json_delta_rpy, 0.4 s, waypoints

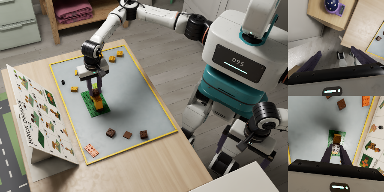R 438 -498 106, 0 0 -100, 88 -48 0, 31. L 475 180 284, 0 0 -100, 0 -100 0, 128. Base. Camera 1082 162 1193, -54 -33 -77, -58 81 6

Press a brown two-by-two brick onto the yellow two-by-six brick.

{"right": {"position": {"x": 0.4, "y": 1.1, "z": -15.8}, "grip": 0.15}, "left": {"position": {"x": -0.1, "y": 0.1, "z": 0.0}}, "base": {"forward": 0.1, "left": 0.1, "turn_left": 0.0}}
